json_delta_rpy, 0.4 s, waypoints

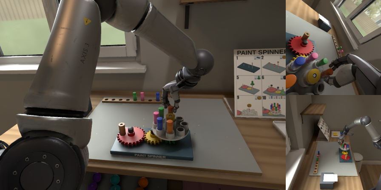R 326 -476 137, 2 0 -100, 97 23 2, 25, tips 13 20 105, 20 58 105, 6 58 105, -8 33 55. Base. Camera -146 -245 435, 87 -25 -43, -30 -95 -6

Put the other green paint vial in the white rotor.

{"arm": {"position": {"x": 35.9, "y": 5.3, "z": 24.2}, "rotation": {"roll": 0.1, "pitch": 0.0, "yaw": -5.1}, "grip": 0.34, "thumb": {"thumb_x": 0.1, "thumb_y": -0.6, "thumb_z": 0.0}, "index": {"index_x": 0.0, "index_y": 2.0, "index_z": 0.0}, "middle": {"middle_x": 0.0, "middle_y": 2.0, "middle_z": 0.0}, "ring": {"ring_x": 0.0, "ring_y": 0.0, "ring_z": 0.3}}}
